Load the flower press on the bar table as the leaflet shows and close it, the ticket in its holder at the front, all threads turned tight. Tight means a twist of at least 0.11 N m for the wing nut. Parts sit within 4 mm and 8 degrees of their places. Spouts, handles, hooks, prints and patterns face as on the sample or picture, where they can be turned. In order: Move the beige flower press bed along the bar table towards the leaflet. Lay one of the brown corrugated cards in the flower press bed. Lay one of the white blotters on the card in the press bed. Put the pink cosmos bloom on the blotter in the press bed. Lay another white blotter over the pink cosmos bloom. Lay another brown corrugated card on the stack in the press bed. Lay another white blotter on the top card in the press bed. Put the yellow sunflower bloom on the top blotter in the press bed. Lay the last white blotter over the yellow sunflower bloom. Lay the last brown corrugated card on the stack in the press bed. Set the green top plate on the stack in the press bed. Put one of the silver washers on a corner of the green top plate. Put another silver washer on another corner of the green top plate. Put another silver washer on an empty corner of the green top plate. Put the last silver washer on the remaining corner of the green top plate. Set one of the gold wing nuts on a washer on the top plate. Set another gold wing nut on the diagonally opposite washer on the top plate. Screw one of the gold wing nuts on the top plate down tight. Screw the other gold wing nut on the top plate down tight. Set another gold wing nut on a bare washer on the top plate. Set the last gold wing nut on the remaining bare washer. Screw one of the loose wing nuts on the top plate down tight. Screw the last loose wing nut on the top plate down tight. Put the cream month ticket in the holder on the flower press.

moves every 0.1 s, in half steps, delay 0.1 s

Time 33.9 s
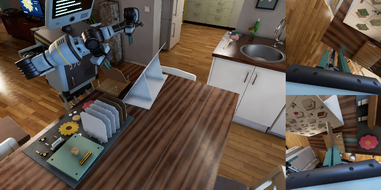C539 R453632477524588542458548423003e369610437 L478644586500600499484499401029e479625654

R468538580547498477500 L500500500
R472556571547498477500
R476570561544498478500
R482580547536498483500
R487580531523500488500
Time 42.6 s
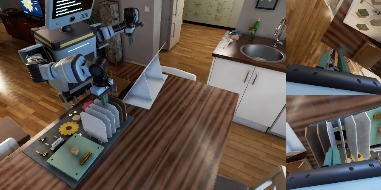C539 R453655425501600499450500414001e378614440 L478644586500600499484499401029e479625654

R462410517505506504500e481450509
R446412525507508505500e467454501
R436412527507510503500e452446499
R435416531510512502500e443436506
R437422540512514498500e434440507
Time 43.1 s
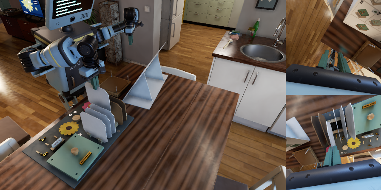C539 R442631430498600503445502417002e371601442 L478644586501600499484499401029e479625654

R441426551512514492500e430452501
R454444563515510485500
R470472574520504478500
R493502588524496473500
R510524600526488470500
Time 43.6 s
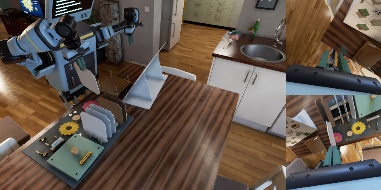C539 R428615446510598516438519424002e352591440 L478644586500600499484499401029e479625654

R521544603527484472500
R527552601529484473500
R529560595530484476500
R529562591531484478500
R528568586533484479500
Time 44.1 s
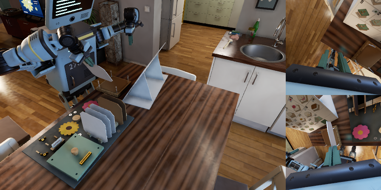C539 R433626473529586542457551426002e345602433 L478644586500600499484499401029e479625654

R527572583533486479500
R525574578536492481500
R523574569538496482500
R519576558537500485500
R516572550532504487500e507566490
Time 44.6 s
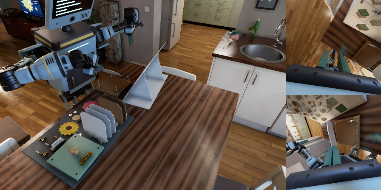C539 R440645494537562570475579444002e348620427 L478644586501600499484499401029e479625654

R511556535521504492500
R506534522513502495500
R502516510
hold
hold
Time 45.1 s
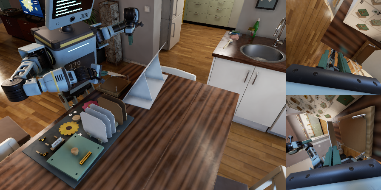C539 R442658503542545579480589459002e349632426 L478644586501600499484499401029e479625654

R502510501
R501522503
R501540503
R503552503
R503550508
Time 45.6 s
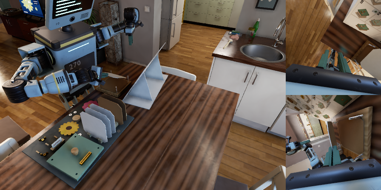C539 R443663503542545578480589459002e350634426 L478644586500600499484499401029e479625654

R505538509
R504526511
R505518509500500500514
R502508505
hold
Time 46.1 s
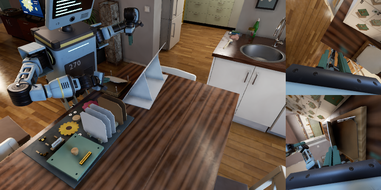C539 R444672506542545579480589459003e353639426 L478644586501600499484499401029e479625654

R500500500
R500502500497500501500
R500504500489500506500
R499506497480500511500
R495522491477500512500
